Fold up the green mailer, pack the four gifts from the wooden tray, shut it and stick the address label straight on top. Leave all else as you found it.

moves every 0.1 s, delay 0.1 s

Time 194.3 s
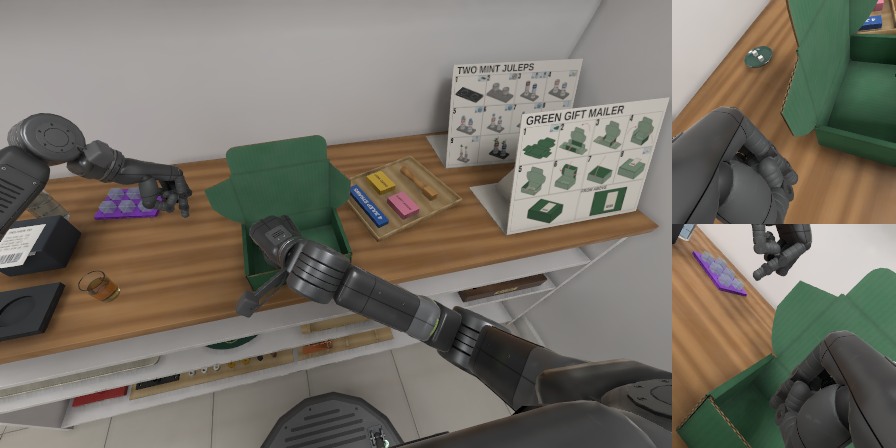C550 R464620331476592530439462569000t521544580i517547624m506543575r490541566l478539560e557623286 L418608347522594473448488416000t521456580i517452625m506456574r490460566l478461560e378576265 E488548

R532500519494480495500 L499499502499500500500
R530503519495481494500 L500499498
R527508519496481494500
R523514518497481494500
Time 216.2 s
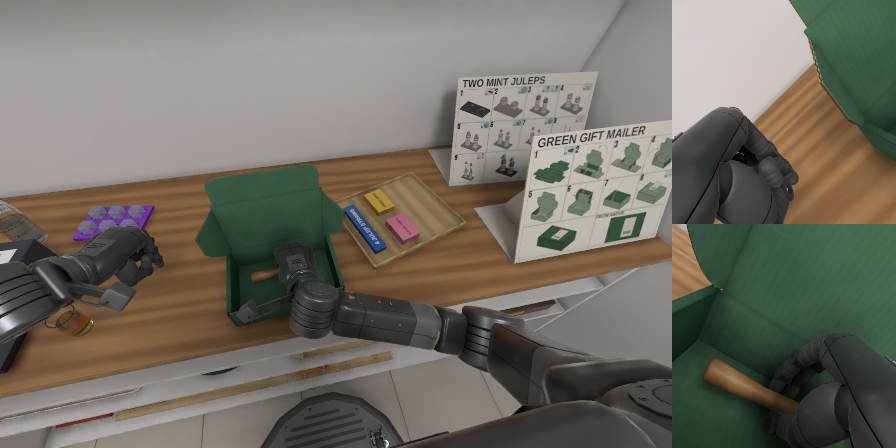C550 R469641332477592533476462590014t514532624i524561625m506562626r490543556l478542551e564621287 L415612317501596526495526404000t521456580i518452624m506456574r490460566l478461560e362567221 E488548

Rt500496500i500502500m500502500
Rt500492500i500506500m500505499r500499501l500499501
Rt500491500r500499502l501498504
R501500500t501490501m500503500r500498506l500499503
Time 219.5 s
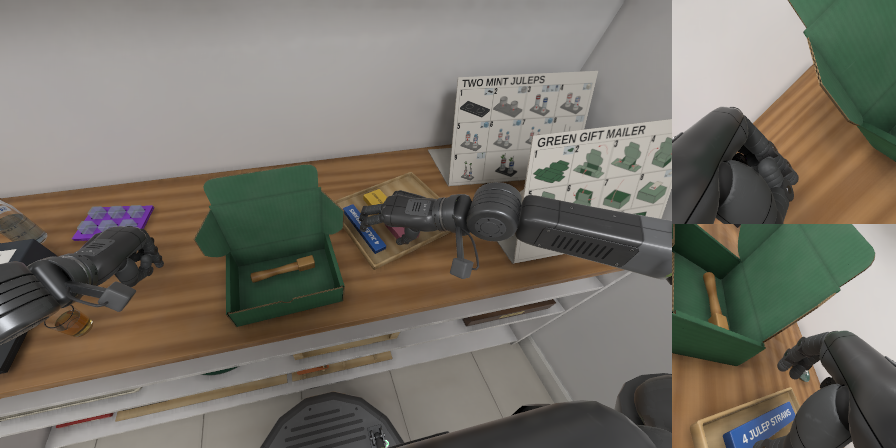C550 R524618343478592531408469525071t515504625i524590625m506590626r490540566l478539560e622567283 L415612317501596526495526404000t521456580i518452624m506456574r490460566l478461560e362567221 E488548

R504506540505481494500
R504506540505480494500
R504506540505480494500
R505506540505481493500
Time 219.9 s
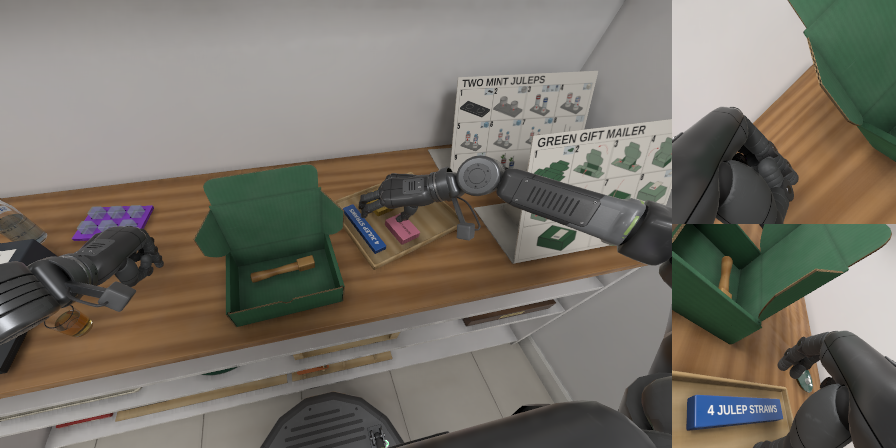C550 R526621358477592531403476500072t515503625i524590625m506591626r490540566l478539560e615571293 L415612317501597526495526404000t521456580i518452624m506456574r490460566l478461560e362567221 E488548

R505506541505481493500
R505506540505481493500e463503532
R505506541505481493500
R506505541505482493500
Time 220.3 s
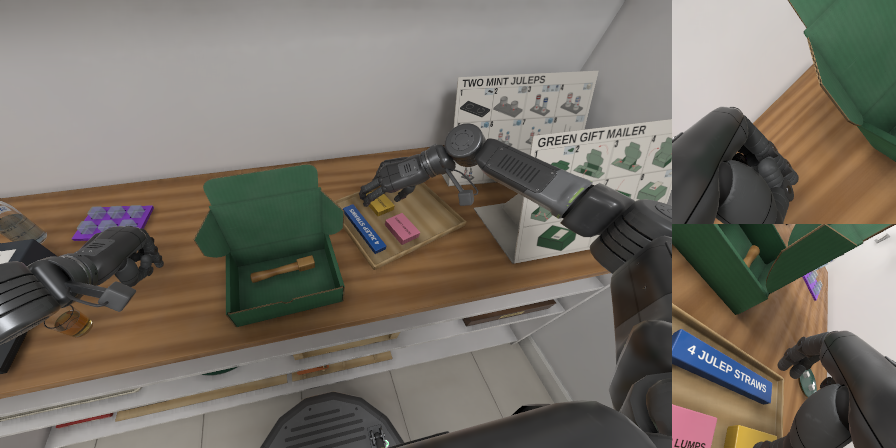C550 R528623374477592530405485473072t515503625i524590625m506591626r490540566l478539560e602575304 L415612317501597526495526404000t521456580i518452624m506456574r490460566l478461560e362567221 E488548

R505506537504483494500
R503503523503489496500
hold
hold
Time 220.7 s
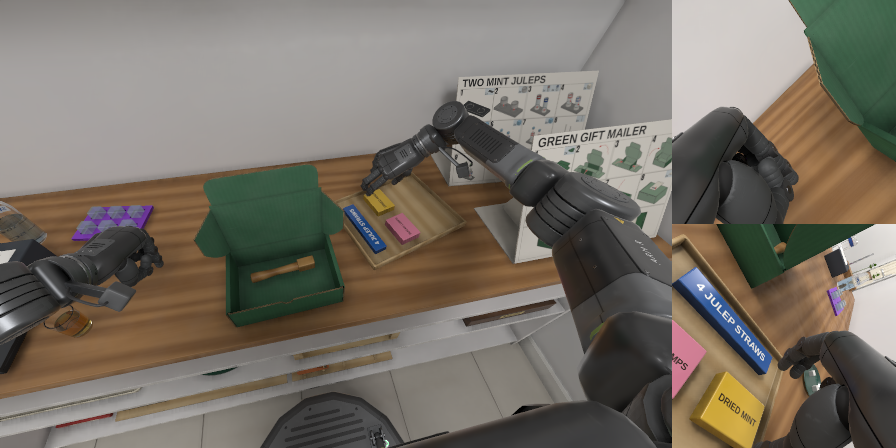C550 R529625387476593530413493451072t515503625i524590625m506591626r490540566l478539560e584574316 L415612317501597526495526404000t521456580i518452624m506456574r490460566l478461560e362566220 E488548

hold
hold
hold
R501514500
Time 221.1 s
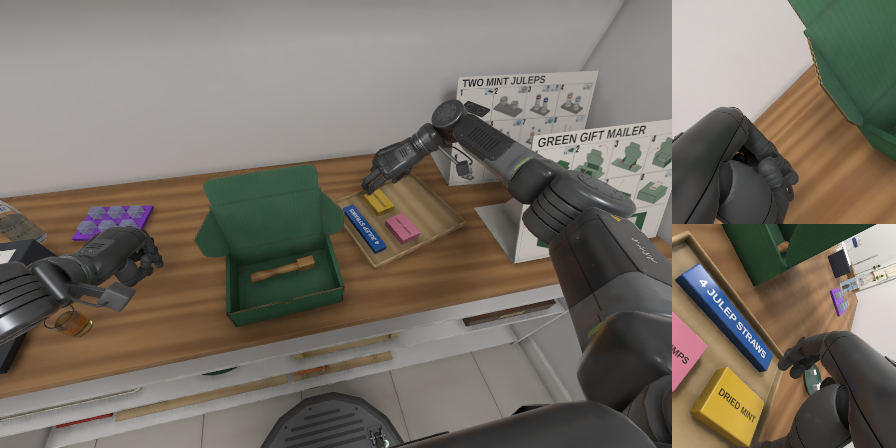C550 R529625388477592530413494452072t515503625i524590625m506591626r490540566l478539560e584574316 L415612317501597526495526404000t521456580i518452624m506456574r490460566l478461560e362566221 E488548

R502528500
R502534499
R501526500
R501521500
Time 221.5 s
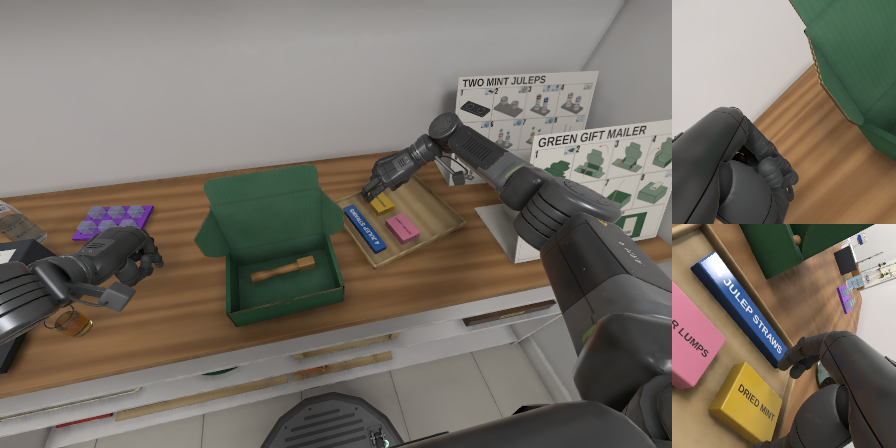C550 R530634388477593530413494452072t515503625i524590625m506591626r490540566l478539560e581578316 L415612317501597526495526404000t521456580i518452624m506456574r490460566l478461560e362566220 E488548

R501519499
R501512499
hold
R501501499
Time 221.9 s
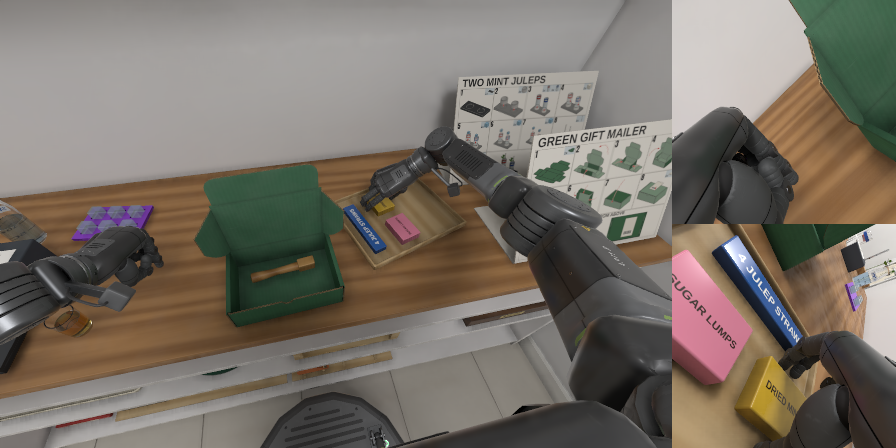C550 R530641388477592530413494452073t515503625i524590625m506591626r490540566l478539560e578581316 L415612317501597526495526404000t521456580i518452624m506456574r490460566l478461560e362566221 E488548

Rt500501500i500497500m500497500
Rt501506500i500492500m500492500
Rt501510500i500488500m500488500
Rt501510500i500488500m500488500
